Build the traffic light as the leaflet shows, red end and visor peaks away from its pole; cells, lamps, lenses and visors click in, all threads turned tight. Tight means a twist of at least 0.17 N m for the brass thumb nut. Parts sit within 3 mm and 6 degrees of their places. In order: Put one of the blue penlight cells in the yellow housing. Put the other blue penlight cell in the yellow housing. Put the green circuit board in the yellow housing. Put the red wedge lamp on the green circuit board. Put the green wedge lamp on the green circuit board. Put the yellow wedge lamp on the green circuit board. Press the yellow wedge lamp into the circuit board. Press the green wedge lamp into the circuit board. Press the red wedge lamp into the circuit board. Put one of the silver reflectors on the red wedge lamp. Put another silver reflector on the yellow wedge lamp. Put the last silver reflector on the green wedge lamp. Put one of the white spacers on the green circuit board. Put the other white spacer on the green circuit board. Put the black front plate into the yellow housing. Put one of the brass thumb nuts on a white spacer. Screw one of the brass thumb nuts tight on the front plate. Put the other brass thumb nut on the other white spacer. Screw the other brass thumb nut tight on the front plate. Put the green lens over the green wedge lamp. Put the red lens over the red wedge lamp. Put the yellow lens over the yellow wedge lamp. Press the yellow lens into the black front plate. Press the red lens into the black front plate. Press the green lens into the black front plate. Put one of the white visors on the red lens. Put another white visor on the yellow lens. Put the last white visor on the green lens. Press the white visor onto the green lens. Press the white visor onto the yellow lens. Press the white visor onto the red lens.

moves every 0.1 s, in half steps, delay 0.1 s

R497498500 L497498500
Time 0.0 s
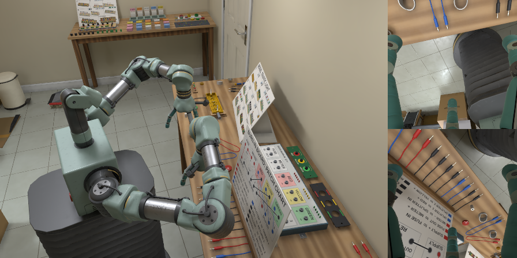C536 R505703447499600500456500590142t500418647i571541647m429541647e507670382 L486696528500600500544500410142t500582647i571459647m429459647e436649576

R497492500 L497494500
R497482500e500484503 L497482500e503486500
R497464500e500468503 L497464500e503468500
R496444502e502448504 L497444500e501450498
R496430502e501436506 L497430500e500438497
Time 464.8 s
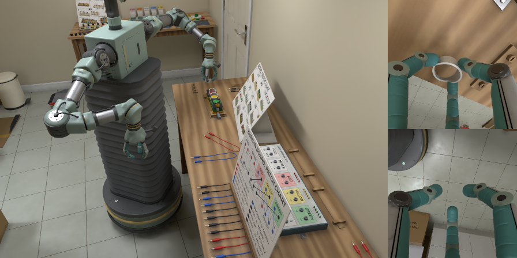C536 R430728519497600499490498400035t500475647i522513647m478513647e365666497 L518742729493599486480485403036t500518646i527485646m475486646e468647764

L508452405519382512500
L508456405519378512500
L506456404517376511500
L508456405517374508500
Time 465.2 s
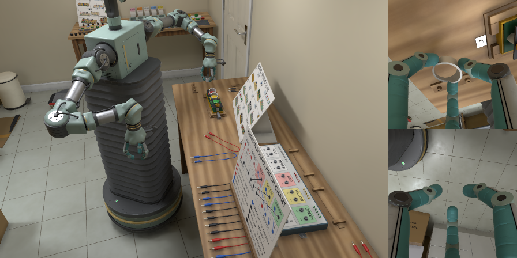C536 R430728519497600499490498400035t500475647i522513647m478513647e365666497 L519735715494599491539494408036t500518646i527485646m475486646e472648762

L506456404516374505500
L506456404518374503500e562522452
L506456404519376502500e566526444
L506456404517376501500e569526437
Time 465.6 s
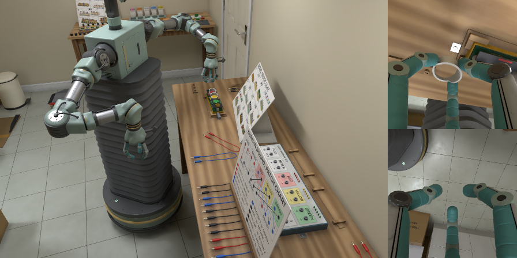C536 R430728519497600499490498400035t500475647i522513647m478513647e365666497 L520729700495600497587503451036t500518646i527485646m475486646e479652757

L508456405517376498500e568526434
L506456404515376497500
L506456406516376495500
L506456404516376492500
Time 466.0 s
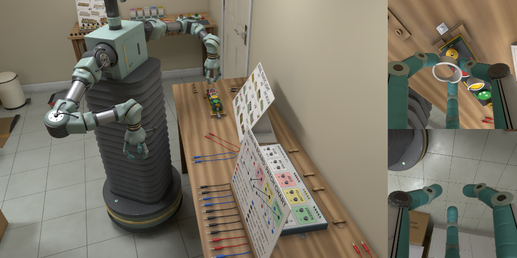C536 R430728519497600499490499400035t500475647i522513647m478513647e365666497 L522723686496600503599504513036t500518646i527485646m475486646e489656747

L506456404516376492500
L506458404516376489500
L506456404515376487500
L505458405514376485500e562492394
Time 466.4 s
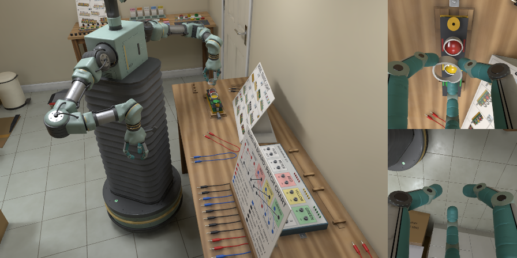C536 R430728519497600499490498400035t500475647i522513647m478513647e365666497 L523716672496600509571496570036t500518646i527485646m475486646e500659734

L506458406515378484500e558476398
L506458411513382483500e554458400
L506464424512398484500e544456413
L502470441508420486500e531472430
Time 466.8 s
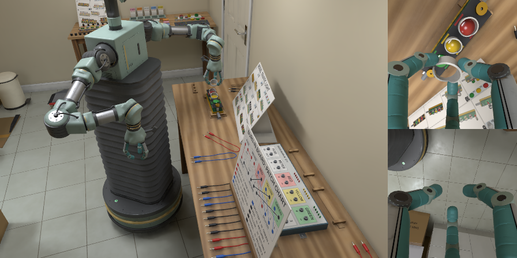C536 R430728519497600499490498400035t500475647i522513647m478513647e365666497 L524710658497599515516486598036t500518646i527485646m475486646e508657719

L501480463505448491500e518484453
hold
hold
hold
